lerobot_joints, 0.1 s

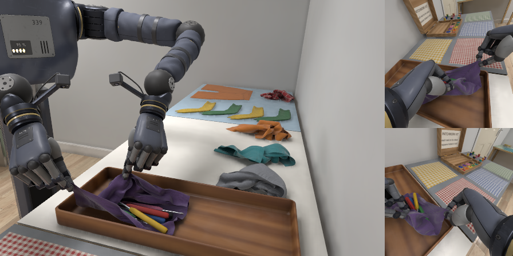R joints 46 34 -66 116 15 -83 106, 542 -71 98, 23 40 -88, 88 -47 2, 0, tips 15 41 123, 17 53 124, 7 45 63, -10 42 56, -22 42 51. L joints 84 39 -106 97 72 -28 52, 560 48 93, -16 -39 -91, -92 39 0, 0, tips 15 -39 125, 17 -52 126, 6 -45 63, -10 -43 56, -22 -41 51. Torso joints 658. Base. Camera 1056 -220 401, -69 64 -34, 67 74 4
{"right_j1.pos": 46.5, "right_j2.pos": 34.1, "right_j3.pos": -65.6, "right_j4.pos": 116.2, "right_j5.pos": 14.8, "right_j6.pos": -82.8, "right_j7.pos": 106.3, "right_grip.pos": 0, "right_thumb_x.pos": 15.4, "right_thumb_y.pos": 40.7, "right_thumb_z.pos": 122.6, "right_index_x.pos": 16.7, "right_index_y.pos": 52.9, "right_index_z.pos": 123.6, "right_middle_x.pos": 6.6, "right_middle_y.pos": 44.8, "right_middle_z.pos": 62.8, "right_ring_x.pos": -10.5, "right_ring_y.pos": 42.5, "right_ring_z.pos": 56.0, "right_little_x.pos": -22.0, "right_little_y.pos": 42.1, "right_little_z.pos": 51.1, "left_j1.pos": 84.5, "left_j2.pos": 39.3, "left_j3.pos": -106.3, "left_j4.pos": 97.0, "left_j5.pos": 72.4, "left_j6.pos": -27.8, "left_j7.pos": 52.2, "left_grip.pos": 0, "left_thumb_x.pos": 14.6, "left_thumb_y.pos": -38.9, "left_thumb_z.pos": 125.5, "left_index_x.pos": 16.5, "left_index_y.pos": -51.8, "left_index_z.pos": 125.7, "left_middle_x.pos": 6.2, "left_middle_y.pos": -45.2, "left_middle_z.pos": 62.5, "left_ring_x.pos": -10.0, "left_ring_y.pos": -42.9, "left_ring_z.pos": 55.9, "left_little_x.pos": -21.8, "left_little_y.pos": -41.5, "left_little_z.pos": 50.9, "t1.pos": 657.8, "forward.pos": 0.0, "left.pos": 0.0, "turn_left.pos": 0.0}

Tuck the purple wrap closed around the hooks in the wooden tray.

{"right_j1.pos": 46.3, "right_j2.pos": 34.5, "right_j3.pos": -65.6, "right_j4.pos": 116.3, "right_j5.pos": 14.8, "right_j6.pos": -82.4, "right_j7.pos": 106.3, "right_grip.pos": 0, "right_thumb_x.pos": 16.8, "right_thumb_y.pos": 52.0, "right_thumb_z.pos": 118.5, "right_index_x.pos": 18.6, "right_index_y.pos": 42.0, "right_index_z.pos": 118.8, "right_middle_x.pos": 6.6, "right_middle_y.pos": 44.8, "right_middle_z.pos": 62.7, "right_ring_x.pos": -10.5, "right_ring_y.pos": 42.4, "right_ring_z.pos": 55.7, "right_little_x.pos": -21.5, "right_little_y.pos": 42.1, "right_little_z.pos": 50.9, "left_j1.pos": 83.4, "left_j2.pos": 37.4, "left_j3.pos": -105.9, "left_j4.pos": 95.8, "left_j5.pos": 70.4, "left_j6.pos": -27.9, "left_j7.pos": 54.1, "left_grip.pos": 0, "left_thumb_x.pos": 16.0, "left_thumb_y.pos": -56.1, "left_thumb_z.pos": 119.6, "left_index_x.pos": 18.8, "left_index_y.pos": -37.2, "left_index_z.pos": 120.3, "left_middle_x.pos": 6.2, "left_middle_y.pos": -45.0, "left_middle_z.pos": 62.7, "left_ring_x.pos": -10.4, "left_ring_y.pos": -42.5, "left_ring_z.pos": 55.9, "left_little_x.pos": -21.4, "left_little_y.pos": -41.1, "left_little_z.pos": 50.7, "t1.pos": 657.8, "forward.pos": 0.0, "left.pos": 0.0, "turn_left.pos": 0.0}
